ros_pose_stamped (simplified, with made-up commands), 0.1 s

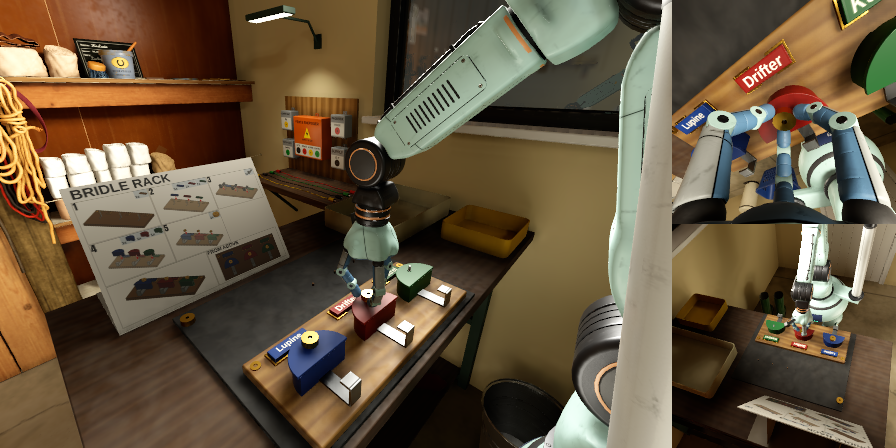R 315 86 90, 0 0 -100, -77 -63 0, 26, tips 0 -21 146, 18 11 146, -19 10 146. Base. Camera -48 410 446, 75 -52 -41, -56 -83 0
pose: {position: {x: 0.3148, y: 0.0860, z: 0.0904}, orientation: {x: 0.904, y: -0.428, z: 0.001, w: 0.001}}
gripper: {position: 0.0257}
thumb: {thumb_x: 0.0000, thumb_y: -0.0206, thumb_z: 0.1458}
index: {index_x: 0.0175, index_y: 0.0106, index_z: 0.1459}
middle: {middle_x: -0.0189, middle_y: 0.0103, middle_z: 0.1461}
base: {forward: 0.0000, left: 0.0000, turn_left: 0.000}

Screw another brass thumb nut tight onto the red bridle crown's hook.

pose: {position: {x: 0.3148, y: 0.0860, z: 0.0894}, orientation: {x: 0.979, y: -0.206, z: 0.001, w: 0.001}}
gripper: {position: 0.0294}
thumb: {thumb_x: 0.0000, thumb_y: -0.0221, thumb_z: 0.1457}
index: {index_x: 0.0194, index_y: 0.0114, index_z: 0.1458}
middle: {middle_x: -0.0202, middle_y: 0.0117, middle_z: 0.1458}
base: {forward: -0.0001, left: 0.0001, turn_left: 0.000}
